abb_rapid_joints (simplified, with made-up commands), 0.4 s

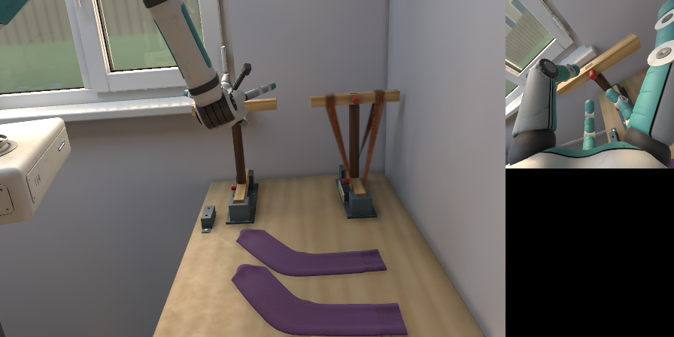R joints -21 40 120 122 68 17, 533 397 332, 26 95 -18, -5 -17 -98, 60, tips 0 -38 147, 111 -36 130, 22 31 147, -22 31 147, -108 -35 133. Torso joints 869. Base. Camera 369 -691 563, 18 92 -35, 97 -22 -8
MoveAbsJ [-21.2,39.6,119.7,121.9,68.1,17.5], v10, fine, tool0;
g_MoveTo 60.1;
Set_thumb [0.0,-38.2,146.6];
Set_index [111.2,-36.3,129.7];
Set_middle [22.2,30.8,146.8];
Set_ring [-22.4,30.6,146.8];
Set_little [-108.4,-35.3,133.3];
Set_torso [869.0];
Set_base [0.0,0.0,0.0];

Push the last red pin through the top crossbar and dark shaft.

MoveAbsJ [-17.1,33.2,124.6,116.7,68.6,20.0], v150, fine, tool0;
g_MoveTo 60.2;
Set_thumb [0.0,-37.7,146.9];
Set_index [112.5,-36.2,129.6];
Set_middle [21.8,30.2,147.0];
Set_ring [-22.4,30.8,146.8];
Set_little [-112.5,-36.3,129.2];
Set_base [-0.1,0.1,0.0];
